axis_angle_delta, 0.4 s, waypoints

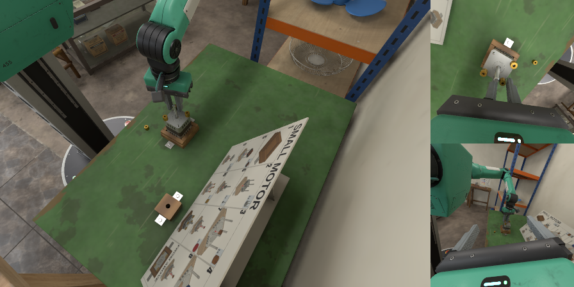R 323 -309 330, 14 99 -7, 90 -10 42, 110. L 466 117 99, 0 0 -100, -95 -32 0, 20. Base. Camera 795 -177 617, -27 42 -87, 84 54 0

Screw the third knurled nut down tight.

right position: 0.0 0.0 -0.1; rotation: -0.23 0.97 -0.13 0.1
left position: 0.0 0.0 -0.1; rotation: 0.00 -0.01 1.00 53.0
base: 0.0 0.0 0.0
